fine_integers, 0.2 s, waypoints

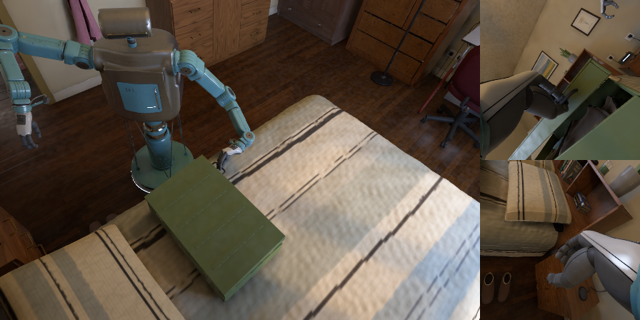R 473 -376 362, -7 0 -100, 100 0 -7, 36, tips 15 21 124, 21 72 125, 4 72 125. L 442 420 177, 69 -42 -59, -41 45 -79, 0, tips 16 -42 123, 21 -52 125, 5 -52 125. Base. Camera 1346 423 1409, -61 6 -79, 1 100 7
47266,-37617,36203,-21859,-21931,764,3625,1491,2102,12402,2094,7225,12492,424,7230,12543,44215,41951,17682,-10013,22111,-10157,0,1575,-4211,12341,2139,-5176,12514,470,-5191,12484,0,0,0

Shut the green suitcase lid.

47236,-37568,36238,-21863,-21933,763,3680,1526,2007,12477,2097,7230,12489,462,7228,12542,43862,42321,16472,-10060,22030,-10285,0,1683,-5428,11856,2046,-4266,12153,489,-4304,12000,-8,0,0
